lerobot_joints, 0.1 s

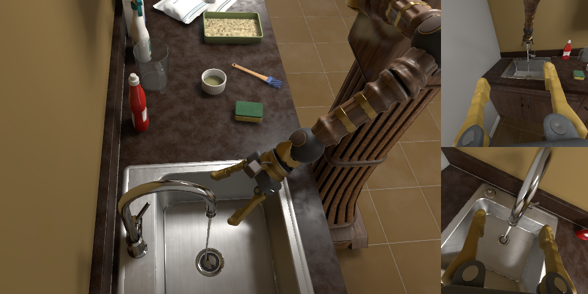R joints 111 -1 -48 93 -15 -1 -97, 480 -633 440, 18 -75 -64, -97 -22 -1, 100. L joints 130 39 15 133 89 -50 2, 389 73 545, 30 -95 -7, -94 -31 11, 100. Torso joints 642. Camera 837 -732 1166, -56 12 -82, 10 99 7
{"right_j1.pos": 111.0, "right_j2.pos": -1.0, "right_j3.pos": -47.9, "right_j4.pos": 92.5, "right_j5.pos": -15.3, "right_j6.pos": -1.1, "right_j7.pos": -96.8, "right_grip.pos": 100, "left_j1.pos": 129.7, "left_j2.pos": 38.9, "left_j3.pos": 15.4, "left_j4.pos": 133.0, "left_j5.pos": 89.1, "left_j6.pos": -50.0, "left_j7.pos": 2.1, "left_grip.pos": 100, "t1.pos": 641.6}

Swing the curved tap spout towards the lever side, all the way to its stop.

{"right_j1.pos": 110.0, "right_j2.pos": 0.1, "right_j3.pos": -47.9, "right_j4.pos": 90.7, "right_j5.pos": -15.4, "right_j6.pos": -2.2, "right_j7.pos": -96.7, "right_grip.pos": 100, "left_j1.pos": 129.7, "left_j2.pos": 38.9, "left_j3.pos": 15.4, "left_j4.pos": 133.0, "left_j5.pos": 89.0, "left_j6.pos": -50.1, "left_j7.pos": 2.2, "left_grip.pos": 100, "t1.pos": 641.6}
